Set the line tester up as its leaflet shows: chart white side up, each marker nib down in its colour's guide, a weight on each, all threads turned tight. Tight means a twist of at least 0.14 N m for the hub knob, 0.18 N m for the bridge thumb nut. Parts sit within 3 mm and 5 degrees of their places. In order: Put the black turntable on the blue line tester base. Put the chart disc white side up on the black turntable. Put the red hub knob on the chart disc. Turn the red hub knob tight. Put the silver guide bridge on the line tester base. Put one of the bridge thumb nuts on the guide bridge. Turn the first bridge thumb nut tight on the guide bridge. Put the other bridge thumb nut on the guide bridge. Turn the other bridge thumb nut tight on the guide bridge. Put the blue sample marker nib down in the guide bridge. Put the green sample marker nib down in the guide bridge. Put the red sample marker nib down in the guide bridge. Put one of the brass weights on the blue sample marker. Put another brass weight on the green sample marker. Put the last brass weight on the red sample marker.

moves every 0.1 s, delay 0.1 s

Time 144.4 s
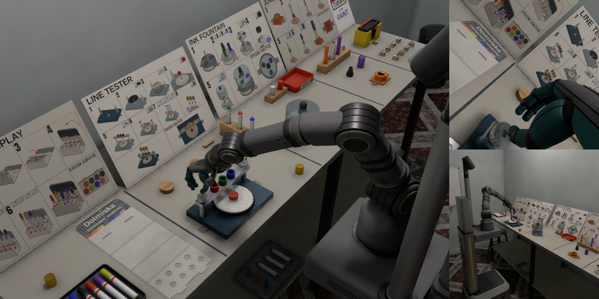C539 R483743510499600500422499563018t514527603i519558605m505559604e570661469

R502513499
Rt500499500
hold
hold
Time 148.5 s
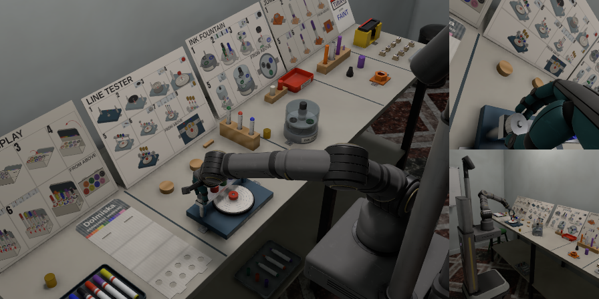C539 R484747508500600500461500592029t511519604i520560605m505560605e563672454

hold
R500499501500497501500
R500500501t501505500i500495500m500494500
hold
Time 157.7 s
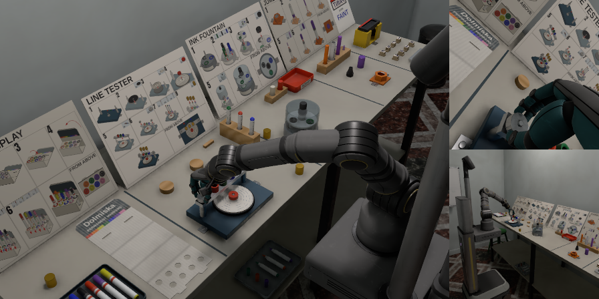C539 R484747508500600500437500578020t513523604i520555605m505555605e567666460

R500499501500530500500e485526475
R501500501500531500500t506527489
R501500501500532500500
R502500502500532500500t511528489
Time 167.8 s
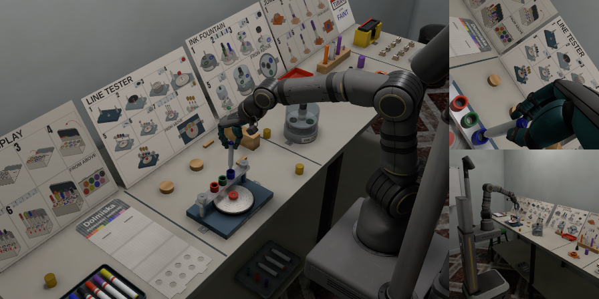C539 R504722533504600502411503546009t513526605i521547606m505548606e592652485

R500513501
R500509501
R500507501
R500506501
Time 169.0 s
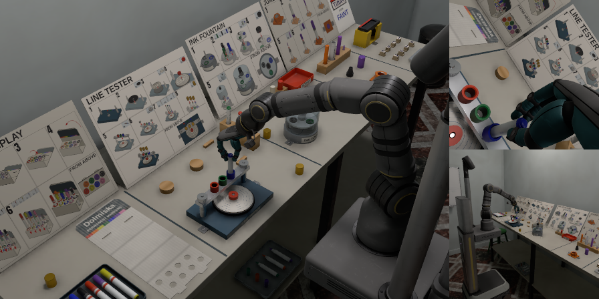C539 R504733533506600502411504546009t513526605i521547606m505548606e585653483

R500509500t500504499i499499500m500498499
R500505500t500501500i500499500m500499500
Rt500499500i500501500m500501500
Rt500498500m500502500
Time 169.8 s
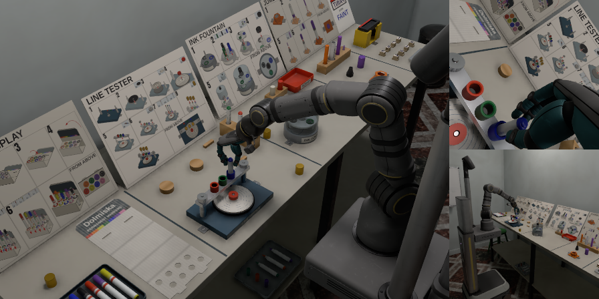C539 R504736533506600502411504546015t513523605i521550606m506551606e584654483

Rt500499500
hold
Ri499501500
hold
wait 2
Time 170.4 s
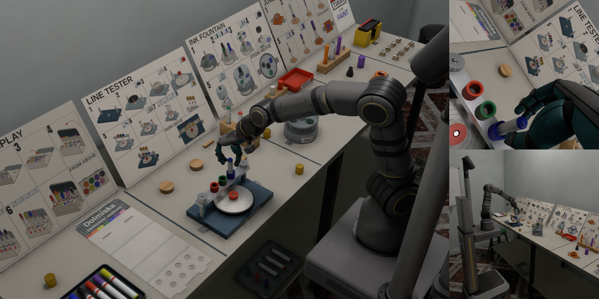C539 R504736533506600502411504546025t513521605i520558606m506558606e584654483

R500488501
R500478503t500499500i500502500m500501500
R500474514500503500500t500496500i500504500m500503500
R501478527499507501500
R501485542499511501500m500502499e480506500
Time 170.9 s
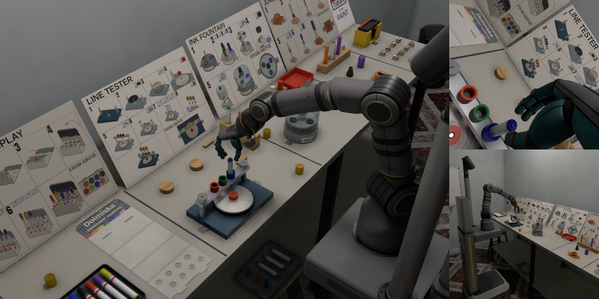C539 R503731534506600502412504547027t513520605i520559606m506559606e586653483

R500490553499513501500m500501499
R500494559500513501500
R500497561500514501500
R501499561501514502500
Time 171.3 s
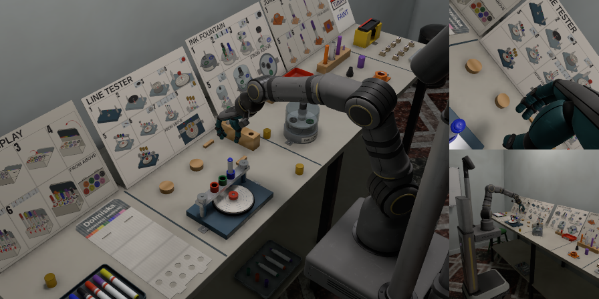C539 R503726550505600500419504559032t513517605i520562606m506561605e577656484

R501500561501514502500
R501501561501514502500
R501502561500514502500
R500504561501514502500
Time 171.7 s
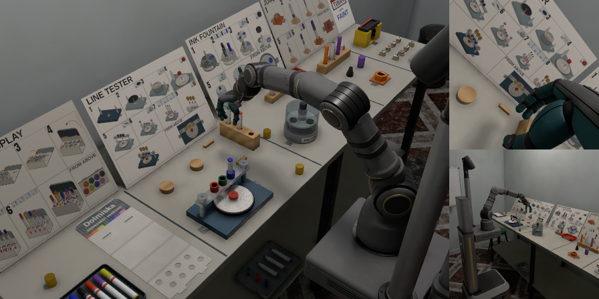C539 R503726572504600500431503572032t513517605i520562606m506561605e565663492

R501505561501514502500
R500507560501515502500
R501508558501514502500
R500511550501512502500
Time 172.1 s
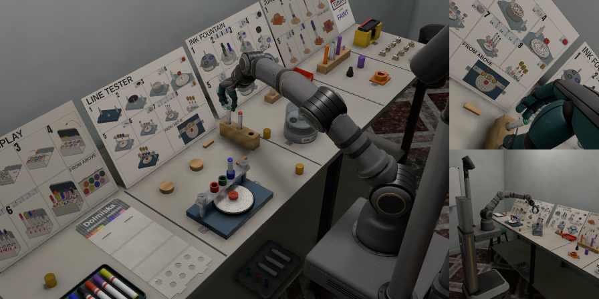C539 R503728593502600499444502583032t513517605i520562606m506561605e557675506

R501512539501510501500
R500511523501507501500
R500507512
R500503504
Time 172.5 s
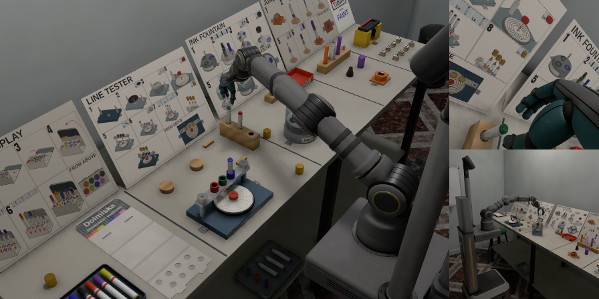C539 R503732608501600499455501590032t513517605i520562606m506561605e556688518

hold
R500500500
hold
hold
hold
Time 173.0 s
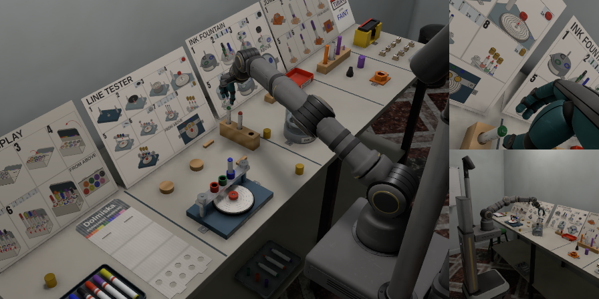C539 R503733609500600500456500590032t513517605i520562606m506561605e556688519

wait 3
R501512500
R501524500t500504499i500496499m500498500
R500530500i500497499m500499500
R500526500t500505499
R501518500t500499500i500501500
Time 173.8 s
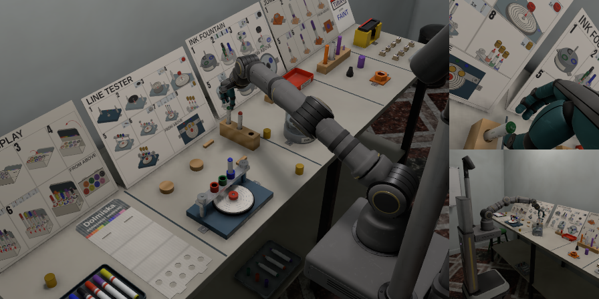C539 R503739609500600500456500590028t513519604i520559605m506560605e555689518

R501510500t500501500i500499500m500499500
R501504500t500501500i500499500
hold
Rt500500501m500498500
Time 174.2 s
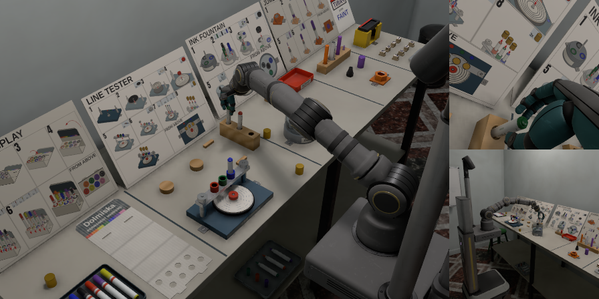C539 R503744609500600500456500590026t513521604i520558605m506560605e554690518

Rt500501500m500499500
Rt500502500m500499500
Rt500504500i500497500m500496500
Rt500504500
Ri500497500m500495500
Rt500504500i500496500m500495500
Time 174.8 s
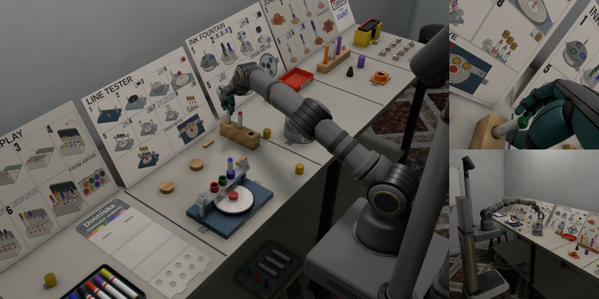C539 R503744609500600500456500590019t513524604i520556605m506556605e554690518

Rm500495500
Rt500503500i500496500m500495500
Rt500504500i500496500m500495500
Rt500499500i500496500m500501500
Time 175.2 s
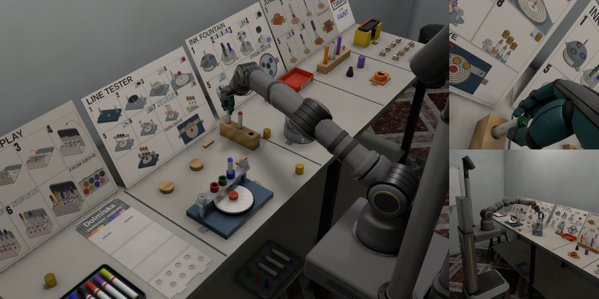C539 R503744609500600500456500590012t513527604i520552605m506551605e554690518

Ri500496501
hold
Rt500506499i500500499m500496499
Ri500501499
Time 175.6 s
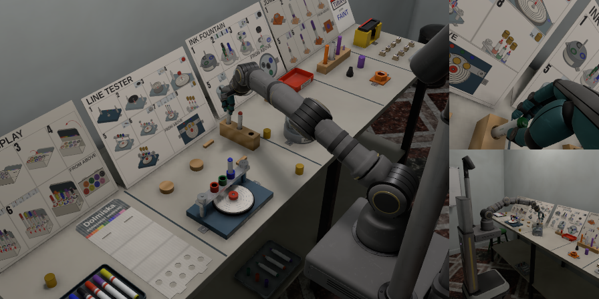C539 R503744609500600500456500590012t513526605i520549606m506552605e554690518

hold
hold
R500494501t500504499i500499500
R500487501
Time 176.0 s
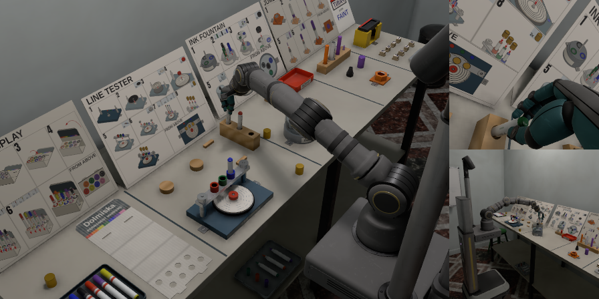C539 R503744609500600500456500590010t513528605i520550605m506550606e554690518

R501478501
R501471500e502496499
R501465496500498500500
R499460490500495500500
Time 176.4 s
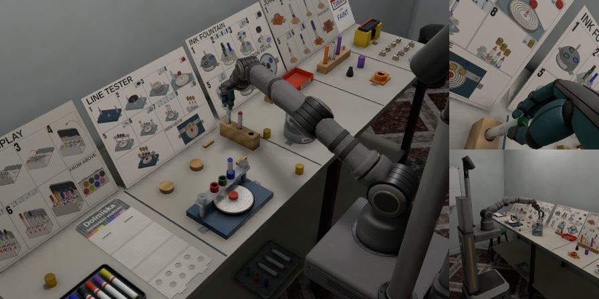C539 R503738609500600500456500590010t513528605i520550605m506551606e555689518

R499457479500492500500
R498456468500490500500
R497459458500489500500
R497463451500488499500
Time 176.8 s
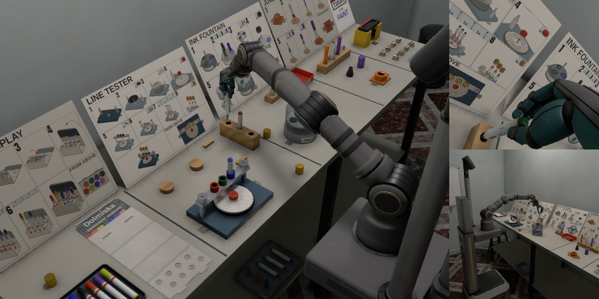C539 R503724603500600500449500586010t513528605i520550605m506551606e557681513

R497469447500489499500
R497474444500489499500
R497479442499489499500
R496483441499489499500
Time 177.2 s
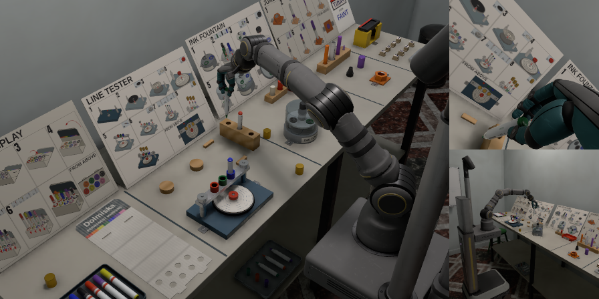C539 R502712585500600501438499578010t513528605i520550605m506551606e562668499

R496486440499489499500e526478466
R496489440500489499500
R496493439500489499500
R496497439500489499500
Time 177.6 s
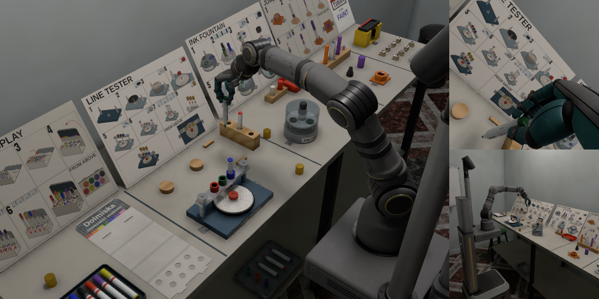C539 R500706563501600501428500569010t513528605i520550605m506551606e571659487

R496502439500488499500
R496508440500488499500
R496517443500489499500
R496525449499489499500
